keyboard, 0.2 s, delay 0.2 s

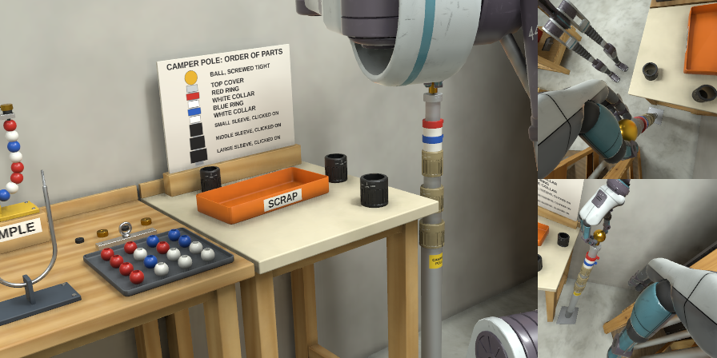R 626 201 1493, 0 100 0, -18 0 98, 119, tips 21 -14 152, 30 130 154, 6 130 155. L 394 258 1708, 10 87 49, 15 -50 85, 42, tips 21 -27 153, 30 -88 154, 6 -90 154. Camera 1367, -2 29 96, 100 7 0

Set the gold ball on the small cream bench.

L> d2 s2 k1 q24 x15 thumb 1 2 1 index -1 -1 0 middle 0 -1 0
